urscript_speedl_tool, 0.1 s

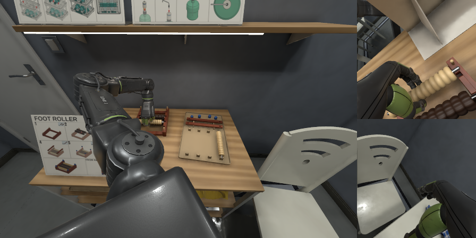R 472 221 -48, 0 100 0, 88 0 47, 96, tips 15 -12 123, 21 106 124, 4 106 125, -13 107 122, -28 104 102. L -190 510 540, 0 98 17, 2 -17 98, 25, tips 15 -26 124, 24 -66 125, 7 -66 126, -11 -42 56, -22 -42 51. Base. Head 62 42. Camera 602, 0 67 74, 100 0 0

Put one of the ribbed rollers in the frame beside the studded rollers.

speedl(in_tool([0.000, 0.000, 0.000, 0.00, 0.00, 0.00]), a=5) # right
rq_move(0) # right
set_thumb([0.000, 0.000, 0.000]) # right
set_index([0.000, 0.000, 0.000]) # right
set_middle([0.000, 0.000, 0.000]) # right
set_ring([0.000, 0.000, 0.000]) # right
set_little([0.000, 0.000, 0.000]) # right
speedl(in_tool([-0.007, -0.015, 0.082, 0.00, 0.00, 0.00]), a=5) # left
rq_move(227) # left
set_thumb([0.000, 0.000, 0.000]) # left
set_index([0.000, 0.000, 0.000]) # left
set_middle([0.000, 0.000, 0.000]) # left
set_ring([0.000, 0.000, 0.000]) # left
set_little([0.000, 0.000, 0.000]) # left
set_base([0.000, 0.000, 0.00])
set_head([0.00, 0.00])
